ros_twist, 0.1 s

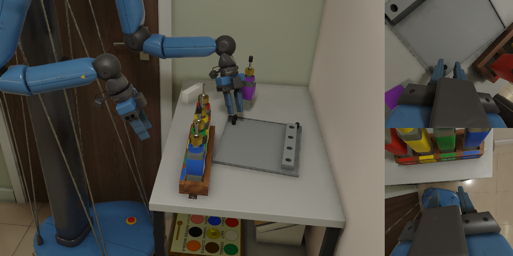R 311 -131 130, 40 14 -91, 32 -95 0, 45. L 514 179 75, 31 -30 -90, -68 -73 1, 28. Base. Camera 771 -1067 807, -26 80 -54, 94 33 2

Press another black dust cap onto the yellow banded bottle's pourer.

right_twist: {linear: {x: 0.000, y: 0.000, z: 0.000}, angular: {x: 0.00, y: 0.00, z: 0.00}}
right_gripper: {position: 0.045}
left_twist: {linear: {x: -0.006, y: 0.030, z: -0.051}, angular: {x: 0.00, y: 0.00, z: 0.00}}
left_gripper: {position: 0.028}
cmd_vel: {linear: {x: 0.000, y: 0.000}, angular: {z: 0.00}}
